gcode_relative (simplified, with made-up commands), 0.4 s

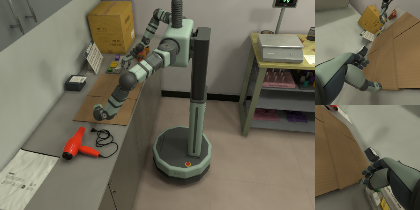R 508 -191 879, 23 23 -95, 74 59 32, 11, tips 13 27 104, 18 51 106, 3 51 105, -10 52 102. L 474 371 888, 17 -34 -92, -56 74 -38, 62, tips 13 -2 104, 18 -77 105, 3 -76 105, -10 -77 102. Base. Camera -173 1385 1895, 20 -74 -64, -97 -23 -4

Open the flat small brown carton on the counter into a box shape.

T1 G91 G1 X-0.8 Y-1.6 Z-1.1 A-0.1 B-0.4 C0.1 S11.7
T2 G91 G1 X1.8 Y-2.2 Z-0.1 A0.4 B0.3 C-0.3 S62.4
